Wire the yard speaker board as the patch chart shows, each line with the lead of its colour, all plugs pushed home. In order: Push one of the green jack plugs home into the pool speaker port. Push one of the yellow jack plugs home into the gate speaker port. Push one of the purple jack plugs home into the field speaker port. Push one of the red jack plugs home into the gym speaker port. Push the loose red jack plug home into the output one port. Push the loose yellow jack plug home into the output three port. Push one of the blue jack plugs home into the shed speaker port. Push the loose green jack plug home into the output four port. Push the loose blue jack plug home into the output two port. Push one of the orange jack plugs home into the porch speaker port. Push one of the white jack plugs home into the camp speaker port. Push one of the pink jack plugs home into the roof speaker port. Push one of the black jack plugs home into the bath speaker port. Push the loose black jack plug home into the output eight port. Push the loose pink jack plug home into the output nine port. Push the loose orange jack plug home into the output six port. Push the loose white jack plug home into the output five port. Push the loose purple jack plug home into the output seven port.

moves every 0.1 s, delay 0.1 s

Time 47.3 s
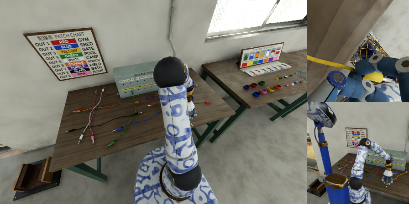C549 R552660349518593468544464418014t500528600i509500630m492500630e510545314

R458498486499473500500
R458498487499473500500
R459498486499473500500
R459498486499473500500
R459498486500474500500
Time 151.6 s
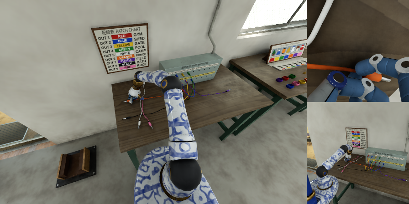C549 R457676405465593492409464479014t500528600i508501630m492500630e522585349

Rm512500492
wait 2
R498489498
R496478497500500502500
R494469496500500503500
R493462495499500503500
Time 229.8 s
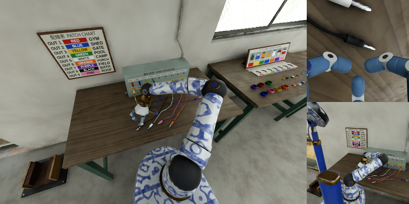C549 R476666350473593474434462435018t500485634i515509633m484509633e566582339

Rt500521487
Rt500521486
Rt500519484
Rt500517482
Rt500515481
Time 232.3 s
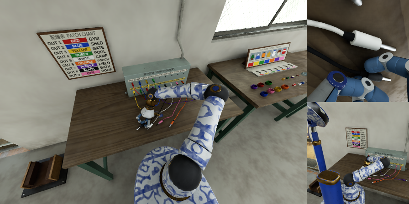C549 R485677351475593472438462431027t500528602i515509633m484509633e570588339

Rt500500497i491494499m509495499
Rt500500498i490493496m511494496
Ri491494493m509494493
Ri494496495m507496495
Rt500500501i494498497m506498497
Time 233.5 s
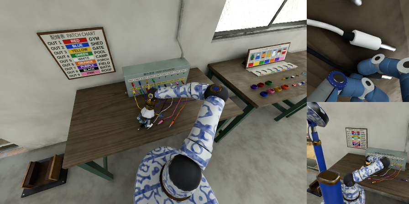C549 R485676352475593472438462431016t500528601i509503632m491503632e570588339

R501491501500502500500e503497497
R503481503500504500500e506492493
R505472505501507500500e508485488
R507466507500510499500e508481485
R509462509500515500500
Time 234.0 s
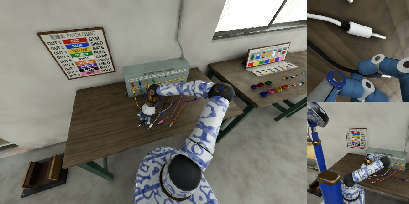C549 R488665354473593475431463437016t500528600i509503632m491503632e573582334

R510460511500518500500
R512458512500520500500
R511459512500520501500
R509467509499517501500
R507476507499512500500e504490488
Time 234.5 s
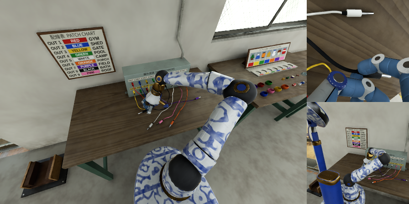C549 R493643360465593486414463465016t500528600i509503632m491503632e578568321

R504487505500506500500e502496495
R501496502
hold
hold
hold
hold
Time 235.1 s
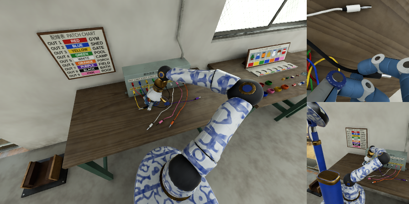C549 R494641362465593488412463470016t500528600i509503632m491503632e578567319

hold
R500501500
hold
hold
hold
B500496500
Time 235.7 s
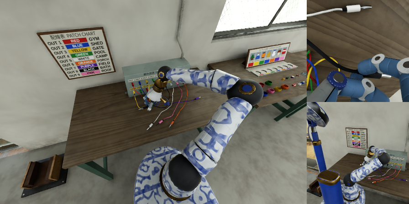C549 R494641362465593488412463470016t500528600i509503632m491503632e578568320

B501485500
R501499500 B502472500
B502464500
R501500500 B502462500
B502469500
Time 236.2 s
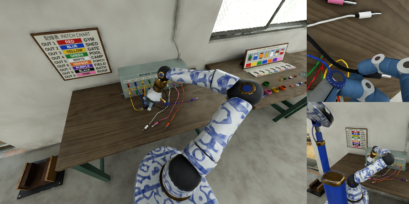C549 R494641361465593488412463470016t500528600i509503632m491503632e580567320

B501482500
hold
hold
hold
hold
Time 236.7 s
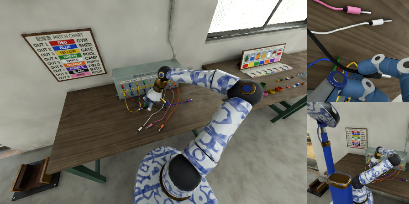C549 R494641361465593488412463470016t500528600i509503632m491503632e579568320

hold
hold
R506497504500506500500
R513493509500512500500
R521489514500519500500
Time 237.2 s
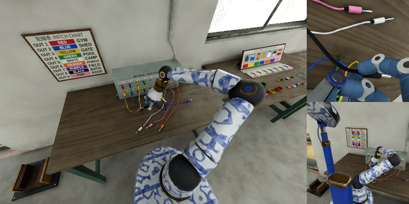C549 R496640363464593491410463478016t500528600i509503632m491503632e579566317

R526487519500524500500
R528485520500526500500
R528485520500527500500
R528487522501527500500
R528489523501527500500
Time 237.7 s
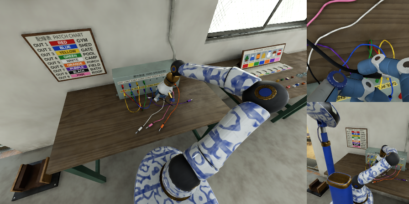C549 R511632375464593509410463523016t500528600i509503632m491503632e580558305

R528493525501526500500e495490490
R528497528501526500500
R528502531500526500500
R527506532500525500500
R527510535501525500500
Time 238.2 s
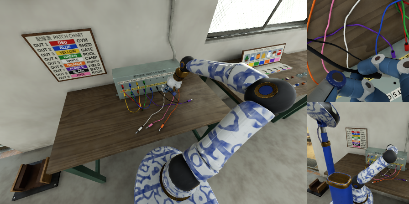C549 R527632392472593525432463563016t500528600i509503632m491503632e576554304

R527513537501524500500
R525516537501523499500
R523517537501522499500
R516516536501517499500e492513525
R508515534501511500500
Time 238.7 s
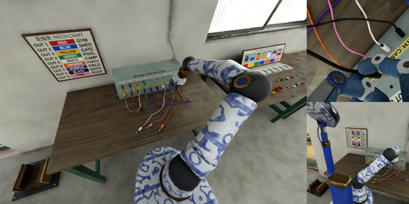C549 R540641412485593533463463585016t500528600i509503632m491503632e571558316

R500512528501506500500
R495509521
R496504511
R498502504501500499500
R499500500
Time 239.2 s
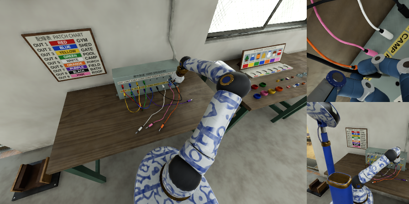C549 R540645421487593535468463587016t500528600i509503632m491503632e568563324

hold
hold
hold
R498494507502503501500
R497490513503505502500
R498494513502503501500
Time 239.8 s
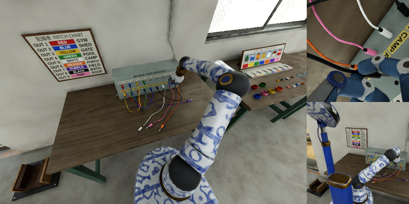C549 R539643424487592537470461587016t500528600i509503632m491503632e567563325

R500501511
R501503509
R500502506
R499500505
R497499505
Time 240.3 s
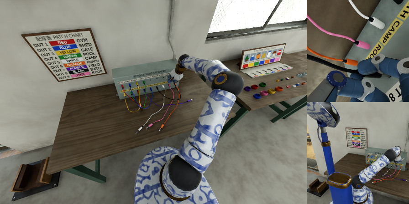C549 R539643429487592538472460587016t500528600i509503632m491503632e566566328

hold
hold
hold
R498499506503501501500
R496499512506501502500
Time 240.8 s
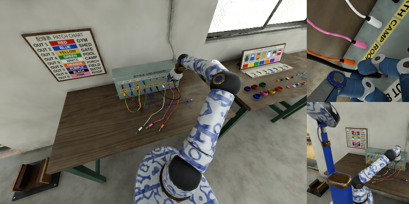C549 R538643430487591539472459587016t500528600i509503632m491503632e565566329

R495500516507500502500
R494501517507500502500
R494501518507500502500t500500503
R494501517507500502500t500500502
Rt500500499
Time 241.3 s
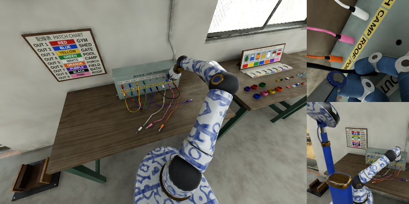C549 R536643437485586548475449582016t500528601i510497629m491497629e565568331

R496501510i496507501
Rm504507502
hold
R497501507t500489515i498508506m500508506
R498501503t500462532i503513508m495514507e503503501
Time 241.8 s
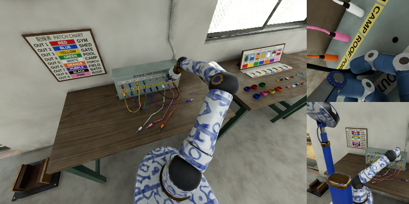C549 R536643439484584552475446580019t500528600i510492627m492492627e565568331

R499502499t500458529i509518508m489519507
R500502497t500467519i511520507m488521506
R500501496t500473513i509519504m490518503
R503494493t500475512i501506500m499505500
R503484491499499500500t500477510i497499498m503498499
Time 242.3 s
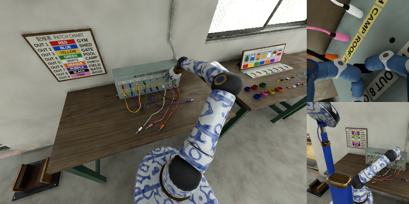C549 R536641436484584552475446580023t500490628i520512635m480514634e567565327

R498480482496491498500t500483506i496496498m505495498
R491482472493481496500t500494502
R486494467492474495500t500507498i498498499
R482506463492470494500t500511497m501499500
R479512460494469495500t500510497e515508495
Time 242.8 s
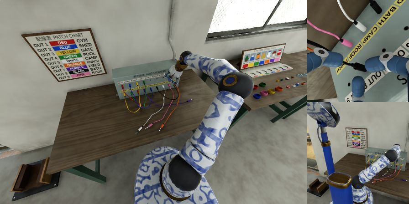C549 R532634423476589538449455573026t500474635i516509633m484510632e572564322

R477513458495468496500e516509494
R477514457496468497500e514508495
R475515456497468497500e512508496
R475514456498468498500
R475515456498468499500
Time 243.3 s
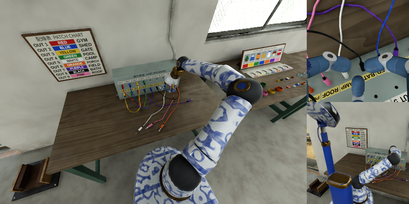C549 R520641401467593518415463538020t500481633i515509633m484509633e578566319

R475515456498468499500
R474515456498468500500
R474516456498468500500
R474516456498469500500e503515510
R474515456498469500500
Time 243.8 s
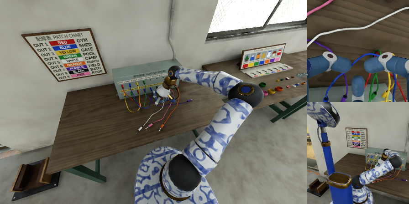C549 R505649374465593493409464479020t500481633i515509633m485509633e581573321

R475516457498469500500
R476520460498472501500
R479525466499476500500
R487526478499484500500
R494524491499493500500
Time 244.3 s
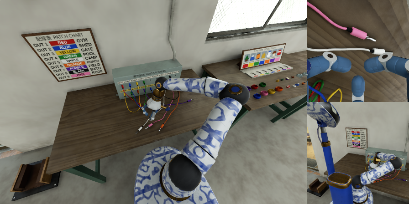C549 R493661352473593475431463438020t500481633i515509633m485509633e577580330

R499514498
R500504500
hold
hold
Rt500507503
Rt500512504
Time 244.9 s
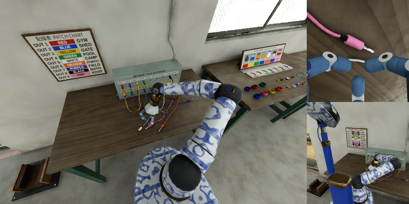C549 R492666351473593474433462436020t500482633i515509633m485509633e577581331

Rt500517496
Rt500521487
Rt500521486
Rt500519484
Rt500517482
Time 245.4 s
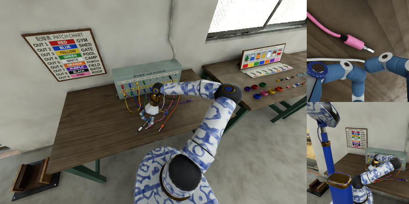C549 R492666351473593474433462436014t500509624i515509633m485509633e577581331

Rt500515481
Rt500511486
Rt500506492
hold
hold
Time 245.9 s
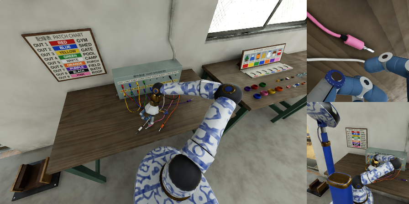C549 R492666351473593474433462436026t500528602i515509633m485509633e577581331

R510506501501501500500e508505496
R519511502t500500501e514507492
R521515502501501500500e514507492
R518517502501502499500e511507494
R511517502e507507498
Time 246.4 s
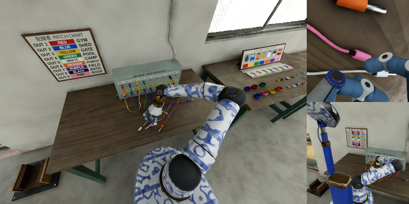C549 R499671352473593475432463437027t500528602i515509633m485509633e582585328

R505515500t500500498e502507502
R501509500e500503502
R500503500500500500500t500500498
hold
hold
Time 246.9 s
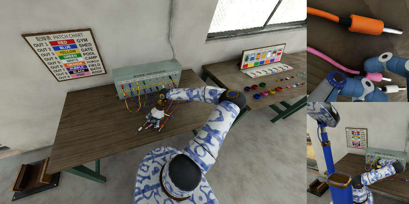C549 R501676352473593476431464437027t500528600i515509633m484509633e583587329

Rt500500501i493496502m507495502
Ri490494497m510494497
Rt500500502i489494495m511494495
Ri488493492m512493491
Ri488494491m513494489
Rt500500498i487496490m513495488
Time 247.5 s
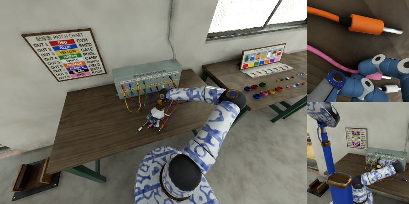C549 R501676352473593476431464437015t500528602i509503631m491503632e583587329

Rm513498490
Ri488499492
hold
hold
R502490501500502500500
R505479503500504501500
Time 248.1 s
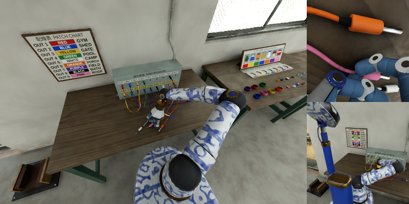C549 R501676352473593476431464438014t500528600i508500630m491500630e583586328

R510472505499509501500
R517469508499514501500
R524470510500519500500
R530473511500524500500
R532475511499525501500e515485465
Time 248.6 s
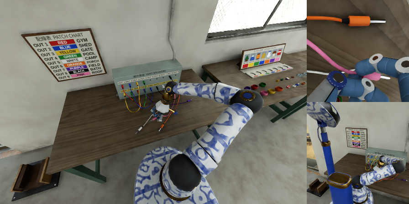C549 R510660357467593484417463457014t500528600i508500630m491500630e590576314

R532476512499525501500e512487467
R533479514500525500500e508486469
R534481515500526499500e505485470
R535484515500526500500
R536487517500526500500
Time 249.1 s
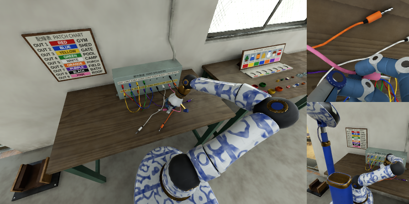C549 R528648365463593501407463502014t500528600i508500630m491500630e594568297

R538489518500526500500
R538491519501526500500
R538491520501526500500
R537491521500526499500
R534492524500526499500
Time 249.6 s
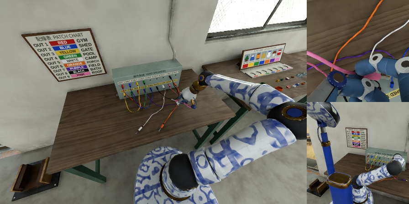C549 R549643376467593519420462546014t500528600i508500630m491500630e592562290

R531492528501526500500e492493506
R525492536501526500500e489494515
R518492542501526499500e484494525
R507494547501524499500
R498496550501520500500
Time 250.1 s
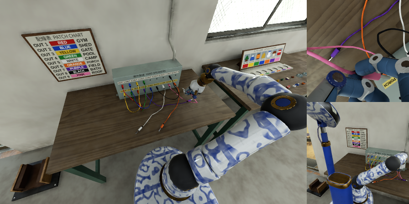C549 R564639395480593531451463579014t500528600i508500630m491500630e585559300

R487501547501514500500
R479505542501509499500
R477508537501505499500
R480510532
R486510526
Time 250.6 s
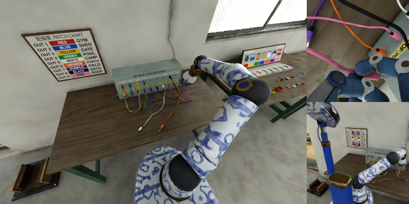C549 R557641417486593534468463587014t500528600i508500630m491500630e577563317

R491508520e495514518
R495505511
hold
hold
hold
